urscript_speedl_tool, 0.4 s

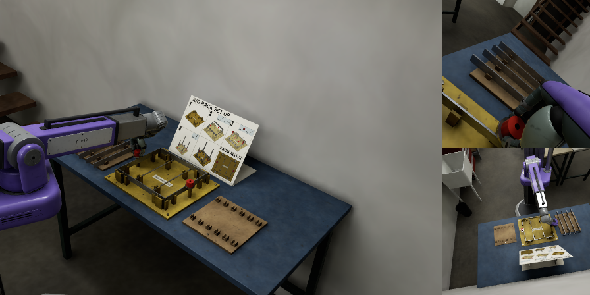R -295 1030 1660, -1 100 -1, -79 0 61, 24, tips 15 27 122, 21 65 123, 4 65 123, -13 59 120, -27 61 107. Base. Camera 1105, 4 50 86, 100 -9 0

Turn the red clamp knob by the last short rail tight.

speedl(in_tool([0.000, 0.000, 0.000, 0.00, 0.01, 0.58]), a=5)
rq_move(232)
set_thumb([0.000, 0.000, 0.000])
set_index([0.000, 0.000, 0.000])
set_middle([0.000, 0.000, 0.000])
set_ring([0.000, 0.000, 0.000])
set_little([0.000, 0.000, 0.000])
set_base([0.000, 0.000, 0.000])
